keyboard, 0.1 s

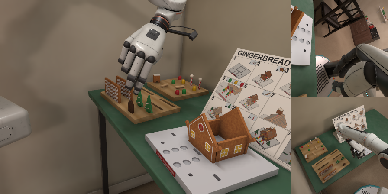R -25 231 679, -38 92 8, -24 -2 -97, 19, tips 21 46 177, 34 86 178, 9 87 178, -14 57 94, -31 55 85. Base. Camera 1181, 1 37 93, 100 -3 0

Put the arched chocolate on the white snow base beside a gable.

> x1 B -7 9 0.0
